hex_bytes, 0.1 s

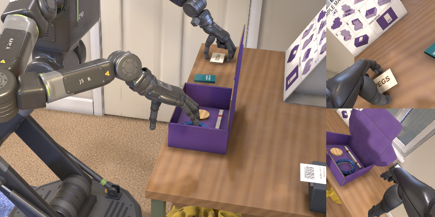R 43 749 1215, 13 99 2, 97 -14 19, 95, tips 15 -8 124, 21 102 126, 4 102 126, -13 102 121, -28 100 105. L 235 887 1925, 0 100 0, -98 0 21, 71, tips 15 -3 125, 24 -89 125, 6 -89 125, -10 -40 66, -22 -39 59. Base. Camera 1662, 1 50 86, 100 -2 0

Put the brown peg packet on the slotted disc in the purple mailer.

8008008008008008000378008008008008008008008008008008008008008008008008008008008008005F08007B380080084080080084C800800800800800800800800800800
